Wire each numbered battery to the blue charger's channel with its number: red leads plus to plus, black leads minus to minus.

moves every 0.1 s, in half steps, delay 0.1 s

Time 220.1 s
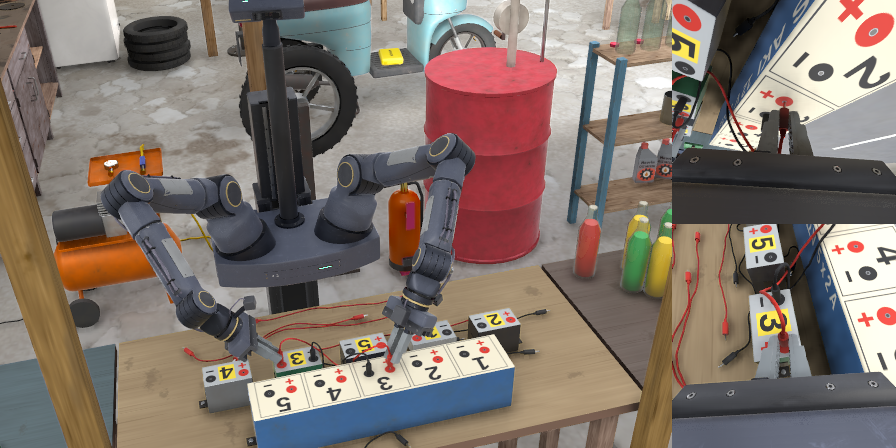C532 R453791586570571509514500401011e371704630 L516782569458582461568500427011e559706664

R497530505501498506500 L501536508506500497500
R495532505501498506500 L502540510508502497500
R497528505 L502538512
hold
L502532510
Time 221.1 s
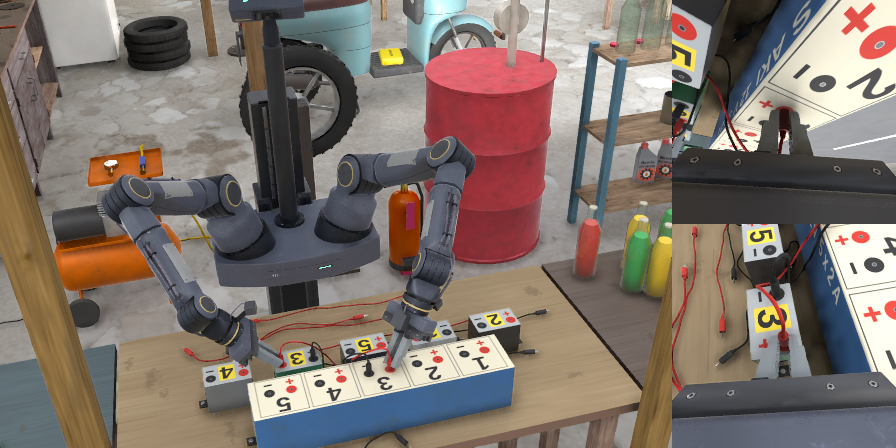C532 R453794586570571510514500401011e371706629 L516785570458582461568500427011e559708663

hold
hold
hold
R498496502500500500513 L500498502498500500514
R498498502
hold
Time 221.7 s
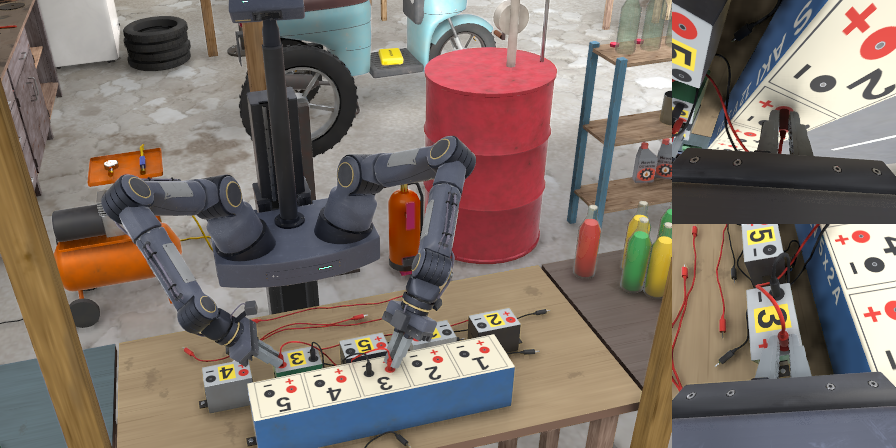C532 R453794586569571510514500401011e371706629 L516785570458582461569500427011e559708663

hold
hold
hold
hold
hold
hold
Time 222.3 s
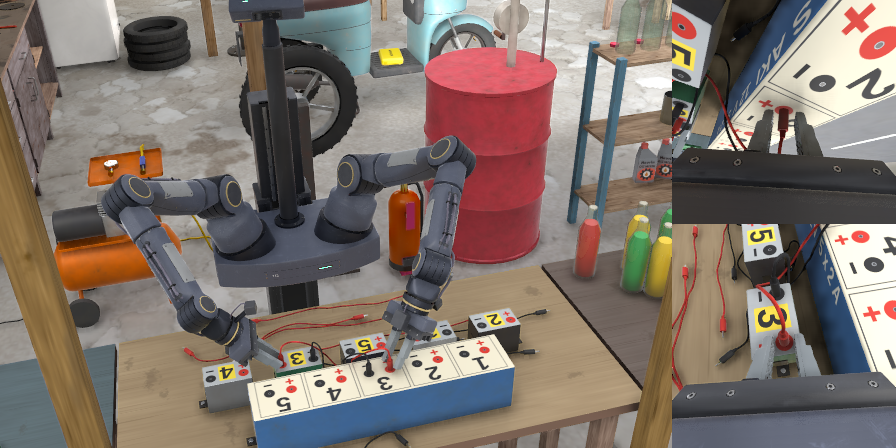C532 R453794586569571510514500401024e371706629 L516785570458582460569500427025e560708663

R488482500 L512480514502502498500
R476464500499500506500 L525464529503502493500
R472454504497500519500 L542462548509504482500
R481454511494498529500 L555474564514508474500
R499460520493498535500 L562486571517510469500
